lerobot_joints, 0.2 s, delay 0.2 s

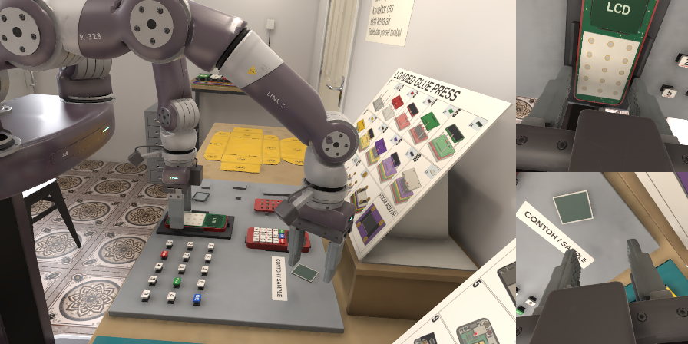R joints 1 64 6 56 0 54 -59, 605 -203 913, 0 0 -100, 84 -54 0, 54. L joints -36 35 26 106 1 13 35, 340 -15 881, 0 -1 -100, 0 -100 1, 65. Torso joints 758. Base. Camera 502 -679 1274, 0 92 -39, 100 3 7
{"right_j1.pos": 1.4, "right_j2.pos": 64.4, "right_j3.pos": 6.3, "right_j4.pos": 55.5, "right_j5.pos": 0.0, "right_j6.pos": 53.8, "right_j7.pos": -59.1, "right_grip.pos": 58, "left_j1.pos": -36.1, "left_j2.pos": 34.7, "left_j3.pos": 25.5, "left_j4.pos": 106.2, "left_j5.pos": 0.8, "left_j6.pos": 12.9, "left_j7.pos": 35.4, "left_grip.pos": 69, "t1.pos": 757.7, "forward.pos": 0.0, "left.pos": 0.0, "turn_left.pos": 0.0}

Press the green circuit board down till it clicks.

{"right_j1.pos": 1.4, "right_j2.pos": 64.4, "right_j3.pos": 6.3, "right_j4.pos": 55.5, "right_j5.pos": 0.0, "right_j6.pos": 53.8, "right_j7.pos": -59.1, "right_grip.pos": 58, "left_j1.pos": -36.1, "left_j2.pos": 34.7, "left_j3.pos": 25.5, "left_j4.pos": 106.2, "left_j5.pos": 0.8, "left_j6.pos": 13.1, "left_j7.pos": 35.4, "left_grip.pos": 65, "t1.pos": 757.7, "forward.pos": 0.1, "left.pos": 0.1, "turn_left.pos": 0.0}
